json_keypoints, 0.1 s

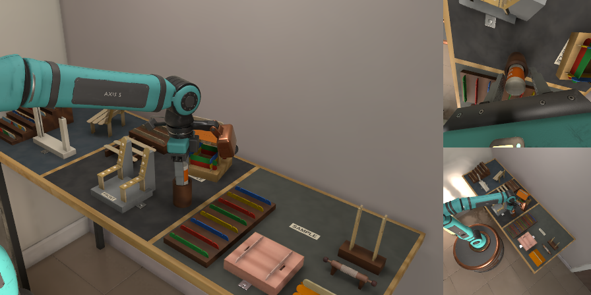R 534 -55 91, 2 -3 -100, 79 61 0, 52. Camera -119 -835 735, 63 61 -48, 71 -70 4
{"arm": {"points": [531.8, -51.7, 210.9, 505.4, -77.1, 91.0, 562.6, -32.8, 90.9]}}

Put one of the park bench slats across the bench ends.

{"arm": {"points": [531.6, -51.6, 217.4, 505.2, -76.9, 97.5, 562.4, -32.7, 97.4]}}
